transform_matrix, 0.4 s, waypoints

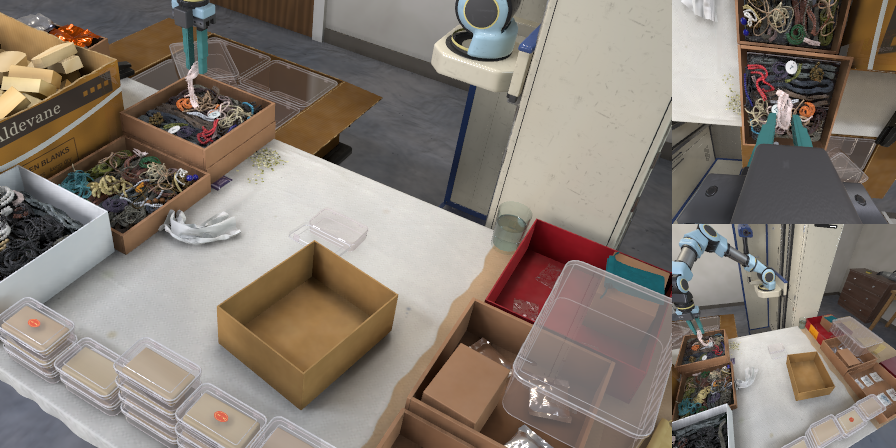R 545 -602 212, 0 -1 -100, 0 -100 1, 22. Camera 1541 293 896, -68 -36 -64, -52 85 8
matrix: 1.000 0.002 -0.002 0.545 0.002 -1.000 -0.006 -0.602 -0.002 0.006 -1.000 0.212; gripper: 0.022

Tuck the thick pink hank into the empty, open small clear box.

matrix: 0.911 0.411 -0.003 0.565 0.411 -0.911 -0.005 -0.484 -0.004 0.003 -1.000 0.207; gripper: 0.013
